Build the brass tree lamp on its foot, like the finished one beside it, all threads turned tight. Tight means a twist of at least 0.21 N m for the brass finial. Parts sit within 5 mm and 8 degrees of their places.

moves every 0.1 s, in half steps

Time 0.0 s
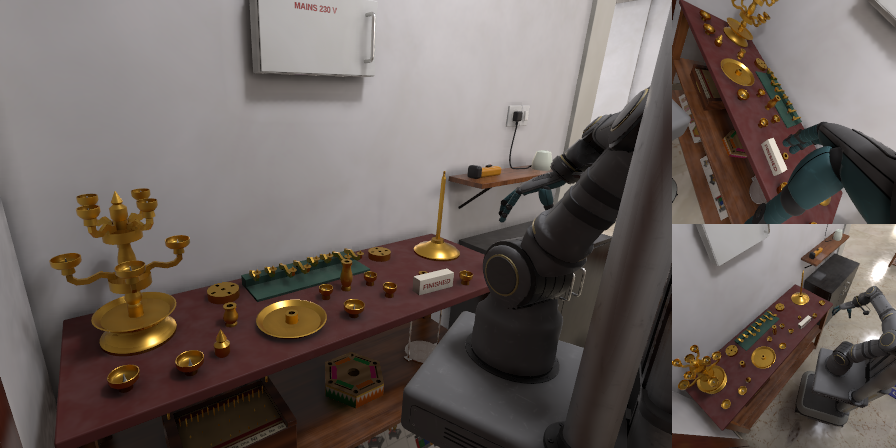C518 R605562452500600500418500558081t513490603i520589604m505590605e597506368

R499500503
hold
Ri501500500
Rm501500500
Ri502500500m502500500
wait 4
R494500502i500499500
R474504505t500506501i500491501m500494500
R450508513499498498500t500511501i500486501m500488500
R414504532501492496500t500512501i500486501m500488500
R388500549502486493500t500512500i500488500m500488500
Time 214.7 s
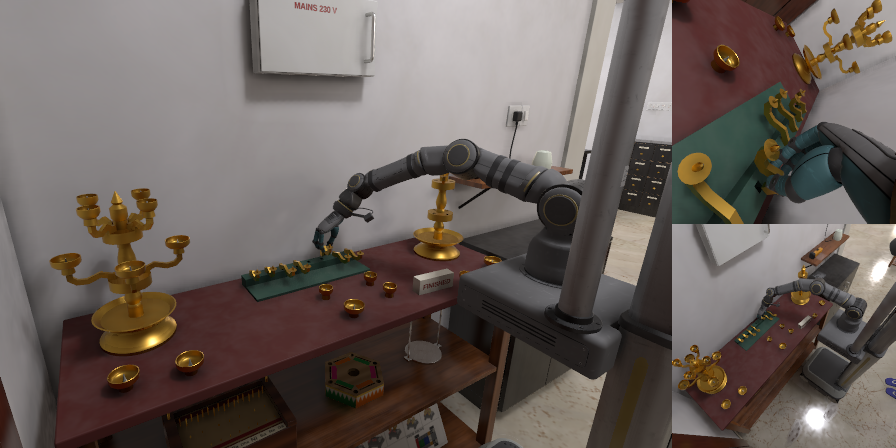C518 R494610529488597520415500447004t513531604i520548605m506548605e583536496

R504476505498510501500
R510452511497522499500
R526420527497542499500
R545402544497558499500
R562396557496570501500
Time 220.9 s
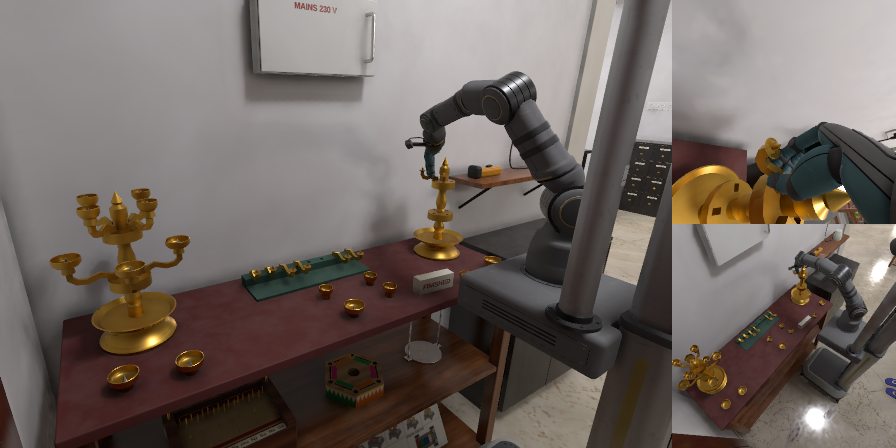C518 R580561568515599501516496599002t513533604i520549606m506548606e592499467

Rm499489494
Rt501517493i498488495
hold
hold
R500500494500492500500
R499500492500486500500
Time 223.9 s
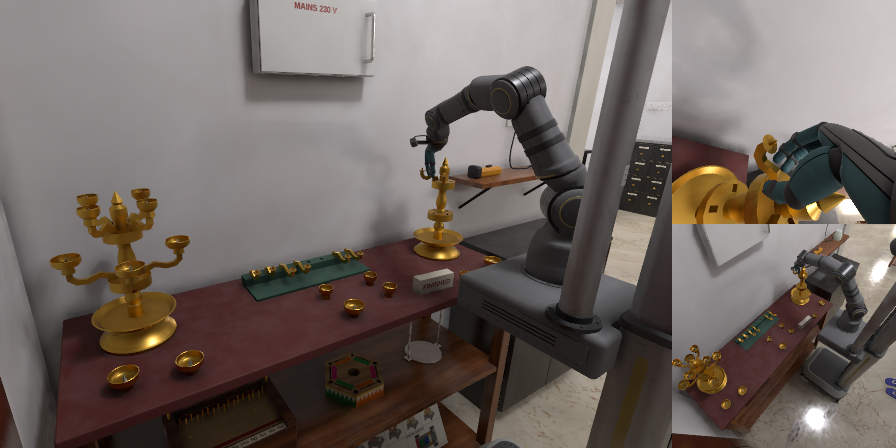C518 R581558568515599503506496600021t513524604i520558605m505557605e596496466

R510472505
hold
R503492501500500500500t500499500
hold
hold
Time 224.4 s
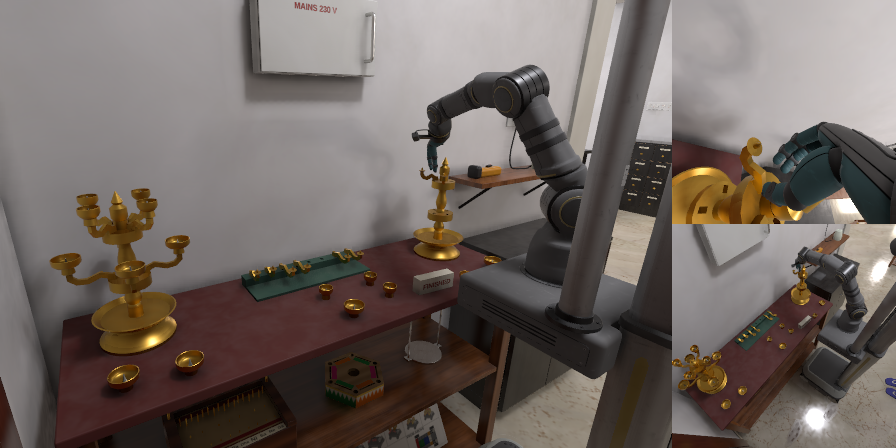C518 R582554568516599503506495600022t513522604i520557605m505557606e597496466

hold
R492482494t500494500i500506500m500506499
R478464484t500488500i500511500m500511499
R446460461499498503500t500485500i500514500m500514500
R419470437t500489500e493496462
R403500417498494505500e492496452
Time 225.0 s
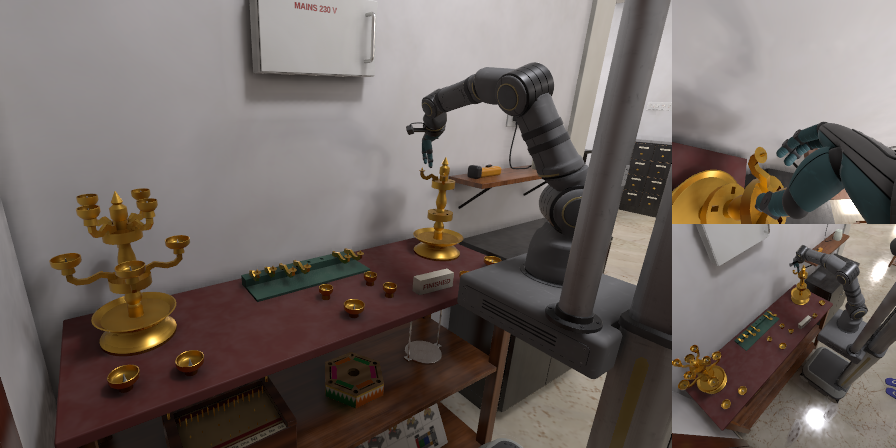C518 R574549563515599503506496600047t513509604i520569605m505569605e598495462

R402526407499492504500
R411550402498490505500
R420564399498490505500
R427574398498488505500
R429580400498488505500
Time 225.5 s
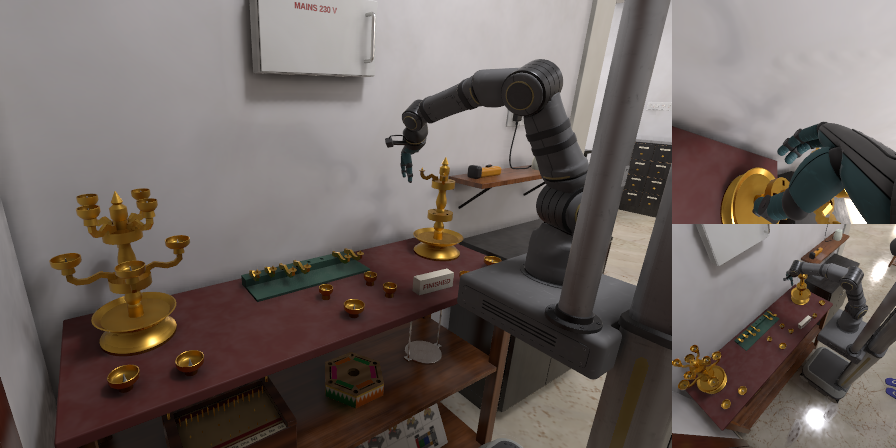C518 R555559542511599503499497600051t513507604i520571605m505571605e597494452

R430582402498490505500
R428584402498494505500
R426582403498498505500
R422578404498502507500
R418574406498506507500
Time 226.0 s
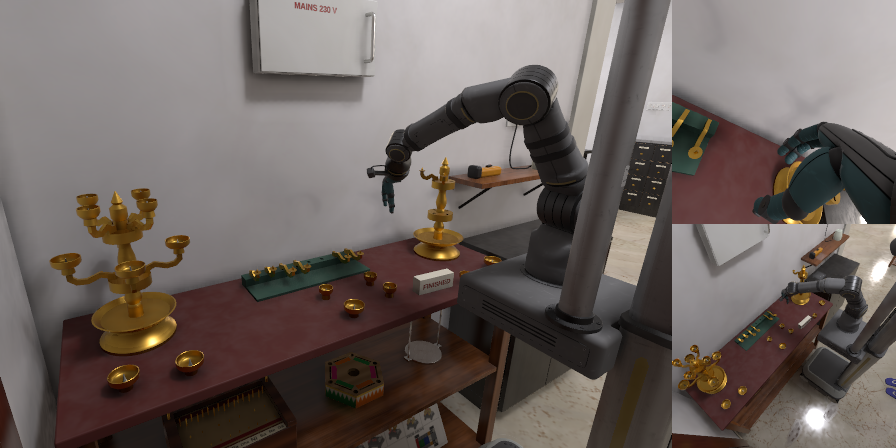C518 R539576521507600503495498600051t513507604i520571605m505571605e590498442

R413570408498508505500
R409568409498510505500
R404566413498512505500
R402566413498512505500
R401566416498512505500
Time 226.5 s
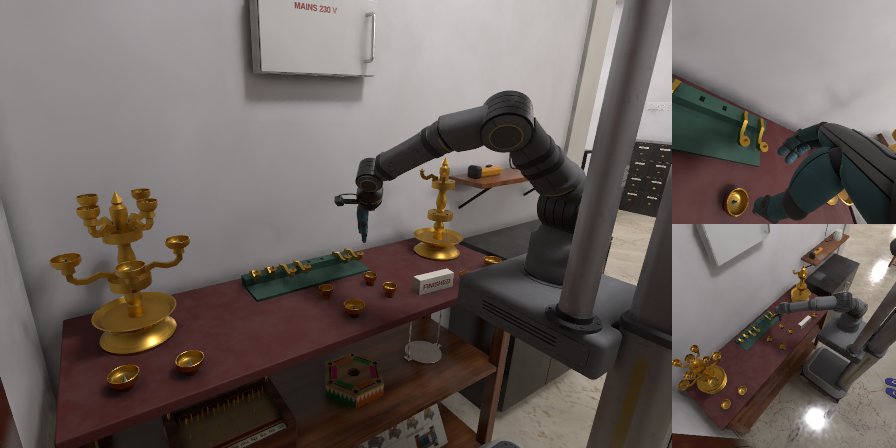C518 R519591501504600501503499600051t513507604i520571605m505571605e578511434

R402570418498508505500
R404574423498506505500
R413582433498504505500
R428588447
R454578465
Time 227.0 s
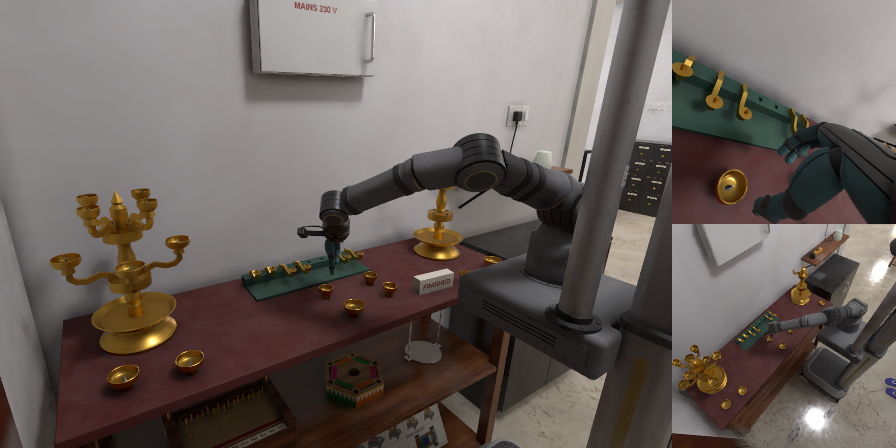C518 R499607486501600500508500600051t513507604i520571605m505571605e567530433

R475560483499500503500
R492534494
hold
hold
hold
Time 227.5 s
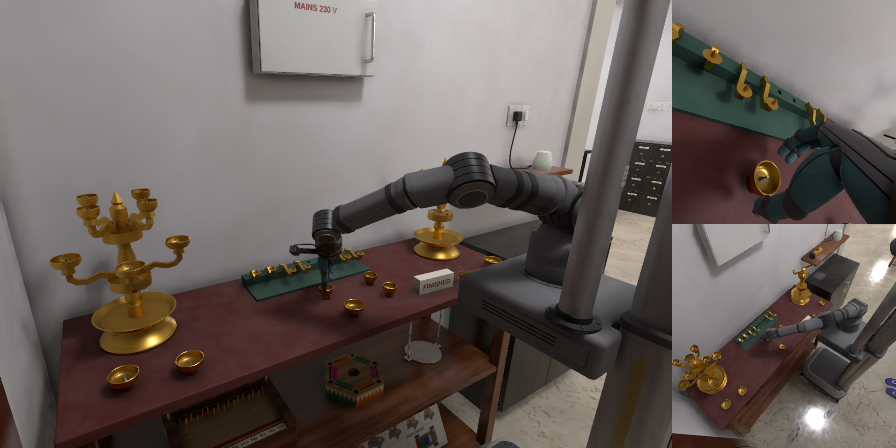C518 R496615483500600500508500600051t513507604i520571605m505571605e565536434

hold
R501498502
hold
R501504502
R499516504
R500526506t500503500i500498500m500499500
R500528506t500508500i500496501m500497500
R501522504t500503500i500498500m500499500
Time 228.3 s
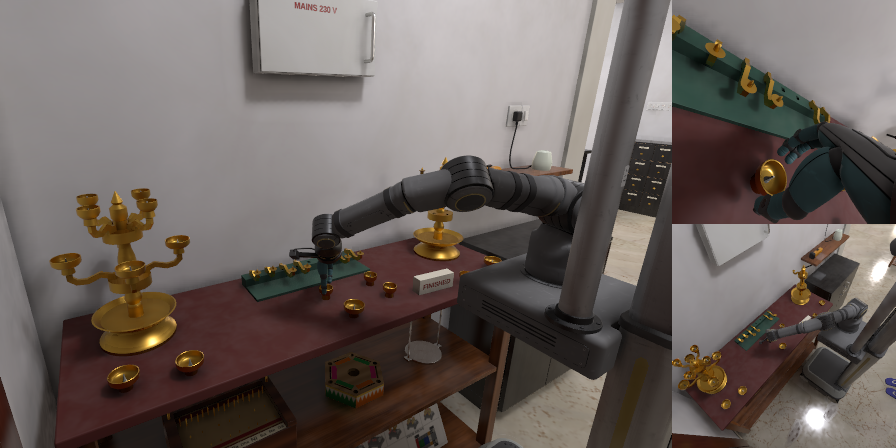C518 R496619484500600500508500600048t513509604i520570605m505570605e564539435

R501512502t499500500m500499500
R501504502503500501500t500498500
Rt500498500
R503500501t500505500i500495500m500495500
Rt500505500
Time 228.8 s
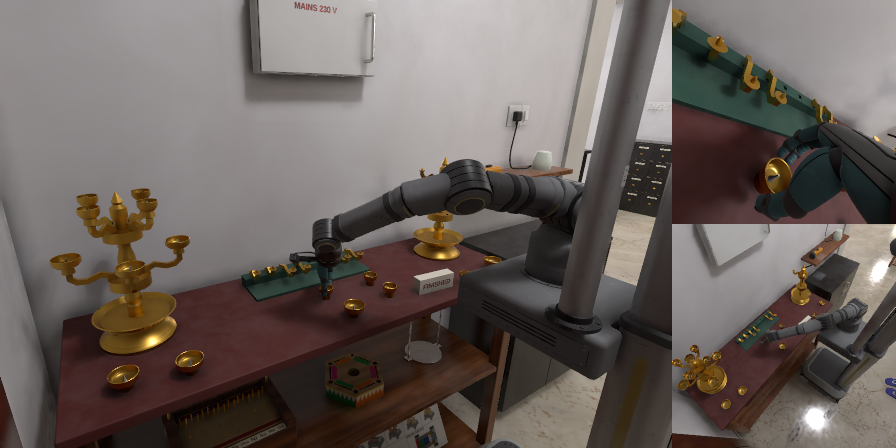C518 R496621484500600501508499600046t513510605i520568605m505569605e564540434

Ri500495500m500495500
Rt500504500i500495500m500495500
Rt500504500i500496500m500495500
Rt500504500i500496500m500495500
Rt500499500i500501500m500495500
Rt500504499i500499500m500498499
